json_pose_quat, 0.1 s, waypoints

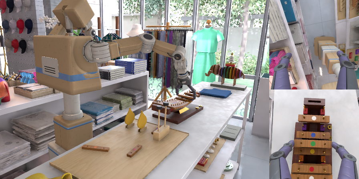R 557 -479 102, 40 2 -91, 5 -100 0, 104, tips 0 -64 146, 0 57 146. L 332 240 255, 0 0 -100, 0 -100 0, 126, tips 0 75 146, 0 -74 147. Base. Camera -680 -1181 498, 70 66 -25, 69 -73 1
{"right": {"position": [0.557, -0.479, 0.102], "rotation": [0.003, -0.978, -0.025, -0.207], "gripper": 0.104, "thumb": [0.000, -0.064, 0.146], "index": [0.000, 0.057, 0.146]}, "left": {"position": [0.332, 0.240, 0.255], "rotation": [0.000, 1.000, 0.001, -0.001], "gripper": 0.126, "thumb": [0.000, 0.075, 0.146], "index": [0.000, -0.074, 0.147]}, "base": [0.000, 0.000, 0.000]}

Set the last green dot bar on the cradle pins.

{"right": {"position": [0.557, -0.479, 0.099], "rotation": [0.002, -0.978, -0.023, -0.207], "gripper": 0.090, "thumb": [0.000, -0.048, 0.148], "index": [0.000, 0.032, 0.146]}, "left": {"position": [0.333, 0.240, 0.255], "rotation": [0.000, 1.000, 0.001, 0.000]}, "base": [0.001, -0.001, 0.000]}
